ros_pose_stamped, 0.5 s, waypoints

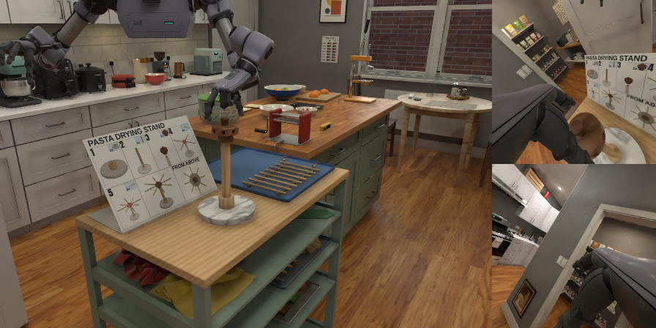R 470 -345 450, 62 9 -78, 79 -9 61, 96, tips 15 -12 123, 26 105 124, 5 106 125, -16 106 122, -40 102 103. L 528 291 330, -1 -3 -100, -52 85 -2, 96, tips 15 10 124, 26 -103 125, 5 -105 125, -12 -41 62, -27 -38 57. Base. Camera 1696 351 592, -94 0 -34, 0 100 0
right_pose: {position: {x: 0.4698, y: -0.3454, z: 0.4504}, orientation: {x: 0.685, y: 0.649, z: 0.272, w: 0.189}}
right_gripper: {position: 0.0960}
right_thumb: {thumb_x: 0.0150, thumb_y: -0.0121, thumb_z: 0.1231}
right_index: {index_x: 0.0259, index_y: 0.1054, index_z: 0.1244}
right_middle: {middle_x: 0.0050, middle_y: 0.1063, middle_z: 0.1253}
right_ring: {ring_x: -0.0161, ring_y: 0.1062, ring_z: 0.1217}
right_little: {little_x: -0.0397, little_y: 0.1020, little_z: 0.1032}
left_pose: {position: {x: 0.5283, y: 0.2907, z: 0.3296}, orientation: {x: 0.271, y: -0.962, z: 0.015, w: 0.011}}
left_gripper: {position: 0.0960}
left_thumb: {thumb_x: 0.0150, thumb_y: 0.0101, thumb_z: 0.1237}
left_index: {index_x: 0.0256, index_y: -0.1027, index_z: 0.1254}
left_middle: {middle_x: 0.0050, middle_y: -0.1053, middle_z: 0.1254}
left_ring: {ring_x: -0.0115, ring_y: -0.0413, ring_z: 0.0618}
left_little: {little_x: -0.0271, little_y: -0.0378, little_z: 0.0570}
base: {forward: 0.0000, left: 0.0000, turn_left: 0.000}

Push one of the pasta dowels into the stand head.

right_pose: {position: {x: 0.4695, y: -0.3449, z: 0.4503}, orientation: {x: 0.685, y: 0.649, z: 0.272, w: 0.189}}
right_thumb: {thumb_x: 0.0150, thumb_y: -0.0120, thumb_z: 0.1231}
right_ring: {ring_x: -0.0161, ring_y: 0.1062, ring_z: 0.1218}
left_pose: {position: {x: 0.5283, y: 0.2907, z: 0.3316}, orientation: {x: 0.271, y: -0.962, z: 0.016, w: 0.009}}
left_thumb: {thumb_x: 0.0149, thumb_y: 0.0093, thumb_z: 0.1243}
left_index: {index_x: 0.0257, index_y: -0.1019, index_z: 0.1253}
left_middle: {middle_x: 0.0050, middle_y: -0.1034, middle_z: 0.1254}
left_ring: {ring_x: -0.0116, ring_y: -0.0408, ring_z: 0.0654}
left_little: {little_x: -0.0271, little_y: -0.0377, little_z: 0.0586}
base: {forward: -0.0001, left: -0.0002, turn_left: 0.000}
